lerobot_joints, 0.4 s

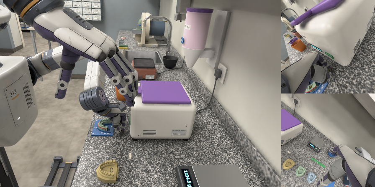R joints 132 59 -76 87 -88 108 -151, 474 -364 375, 0 0 -100, 100 0 0, 96, tips 15 -12 123, 21 106 124, 4 106 125, -13 107 122, -28 104 102. L joints 114 1 -112 98 86 -96 155, 507 -17 17, 14 -9 -99, -50 -86 0, 1, tips 15 -34 124, 16 -56 126, 6 -43 74, -10 -40 66, -22 -39 59. Torso joints 593. Camera 527 -660 529, 7 89 -46, 100 -6 5
{"right_j1.pos": 131.7, "right_j2.pos": 59.3, "right_j3.pos": -76.1, "right_j4.pos": 87.4, "right_j5.pos": -88.3, "right_j6.pos": 108.1, "right_j7.pos": -151.3, "right_grip.pos": 100, "right_thumb_x.pos": 15.0, "right_thumb_y.pos": -12.0, "right_thumb_z.pos": 123.1, "right_index_x.pos": 21.1, "right_index_y.pos": 105.6, "right_index_z.pos": 124.2, "right_middle_x.pos": 3.9, "right_middle_y.pos": 106.3, "right_middle_z.pos": 125.3, "right_ring_x.pos": -12.5, "right_ring_y.pos": 106.7, "right_ring_z.pos": 121.6, "right_little_x.pos": -28.1, "right_little_y.pos": 104.4, "right_little_z.pos": 102.2, "left_j1.pos": 113.5, "left_j2.pos": 1.4, "left_j3.pos": -111.6, "left_j4.pos": 98.4, "left_j5.pos": 86.3, "left_j6.pos": -95.8, "left_j7.pos": 155.0, "left_grip.pos": 1, "left_thumb_x.pos": 15.2, "left_thumb_y.pos": -33.7, "left_thumb_z.pos": 124.3, "left_index_x.pos": 16.1, "left_index_y.pos": -55.8, "left_index_z.pos": 125.5, "left_middle_x.pos": 6.3, "left_middle_y.pos": -43.3, "left_middle_z.pos": 73.8, "left_ring_x.pos": -9.7, "left_ring_y.pos": -40.4, "left_ring_z.pos": 65.6, "left_little_x.pos": -21.5, "left_little_y.pos": -38.9, "left_little_z.pos": 59.1, "t1.pos": 592.9}

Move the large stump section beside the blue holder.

{"right_j1.pos": 131.7, "right_j2.pos": 59.3, "right_j3.pos": -76.1, "right_j4.pos": 87.4, "right_j5.pos": -88.3, "right_j6.pos": 108.1, "right_j7.pos": -151.3, "right_grip.pos": 100, "right_thumb_x.pos": 14.9, "right_thumb_y.pos": -12.0, "right_thumb_z.pos": 123.1, "right_index_x.pos": 21.1, "right_index_y.pos": 105.6, "right_index_z.pos": 124.2, "right_middle_x.pos": 3.9, "right_middle_y.pos": 106.3, "right_middle_z.pos": 125.3, "right_ring_x.pos": -12.6, "right_ring_y.pos": 106.7, "right_ring_z.pos": 121.6, "right_little_x.pos": -28.1, "right_little_y.pos": 104.3, "right_little_z.pos": 102.2, "left_j1.pos": 113.8, "left_j2.pos": 1.5, "left_j3.pos": -111.3, "left_j4.pos": 98.3, "left_j5.pos": 86.5, "left_j6.pos": -96.1, "left_j7.pos": 154.7, "left_grip.pos": 0, "left_thumb_x.pos": 16.4, "left_thumb_y.pos": -46.4, "left_thumb_z.pos": 121.1, "left_index_x.pos": 18.1, "left_index_y.pos": -44.6, "left_index_z.pos": 121.4, "left_middle_x.pos": 6.3, "left_middle_y.pos": -43.4, "left_middle_z.pos": 68.6, "left_ring_x.pos": -9.7, "left_ring_y.pos": -40.3, "left_ring_z.pos": 60.2, "left_little_x.pos": -20.0, "left_little_y.pos": -39.9, "left_little_z.pos": 53.9, "t1.pos": 592.9}
